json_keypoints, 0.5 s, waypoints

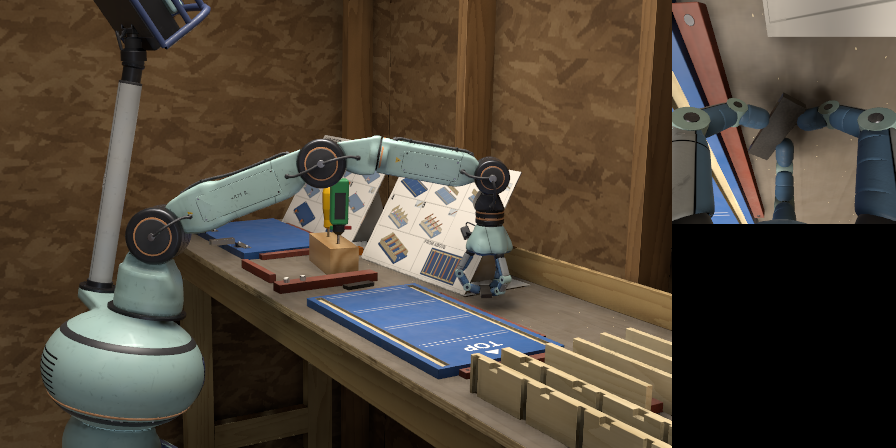R 566 -343 26, 1 -1 -100, 84 -54 1, 28, tips 0 -23 132, 18 11 131, -18 11 131. Base. Camera -607 -1877 548, 46 87 -19, 88 -47 0
{"arm": {"points": [565.2, -341.9, 145.5, 546.2, -329.6, 25.3, 586.6, -355.5, 25.8], "thumb": [0.0, -23.1, 132.1], "index": [18.1, 11.3, 131.4], "middle": [-18.2, 11.3, 131.5]}, "base": [0.0, 0.0, 0.000]}

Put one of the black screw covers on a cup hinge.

{"arm": {"points": [517.4, -319.3, 209.6, 502.2, -317.2, 89.4, 534.5, -323.6, 89.7], "thumb": [0.0, -18.1, 130.1], "index": [15.3, 9.1, 129.6], "middle": [-15.3, 9.1, 129.6]}}
